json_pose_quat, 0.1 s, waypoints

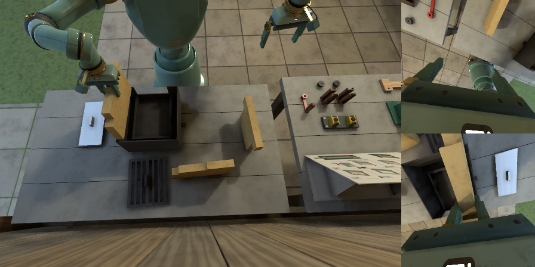R 564 -272 1017, 9 -1 -100, -18 -98 -1, 30. L 531 350 1100, 0 0 -100, 0 -100 0, 110. Base. Camera 1010 -40 1645, -34 8 -94, 21 98 0
{"right": {"position": [0.564, -0.272, 1.017], "rotation": [0.001, -0.995, 0.093, -0.044], "gripper": 0.030}, "left": {"position": [0.531, 0.350, 1.100], "rotation": [0.000, -1.000, 0.000, 0.001], "gripper": 0.110}, "base": [0.000, 0.000, 0.000]}

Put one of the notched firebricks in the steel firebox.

{"right": {"position": [0.559, -0.272, 0.993], "rotation": [0.000, -0.995, 0.088, -0.036], "gripper": 0.019}, "left": {"position": [0.530, 0.351, 1.101], "rotation": [0.000, -1.000, 0.000, 0.000]}}
